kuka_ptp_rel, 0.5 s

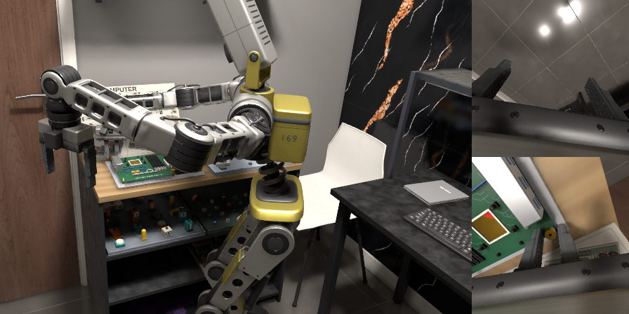R joints 68 27 -68 48 68 -85 94, 586 -267 46, 1 -1 -100, 97 24 0, 23. L joints 122 68 -102 81 -81 109 -98, 432 444 332, 0 0 -100, -92 38 0, 110. Torso joints 407. Base. Camera 37 1290 798, 4 -91 -41, -99 -7 7

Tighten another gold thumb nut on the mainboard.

R: PTP_REL {A1 1.59, A2 0.91, A3 -4.20, A4 0.49, A5 3.81, A6 1.62, A7 -55.57}
L: PTP_REL {A1 0.07, A2 -0.06, A3 0.03, A4 -0.07, A5 0.02, A6 0.10, A7 -0.01}
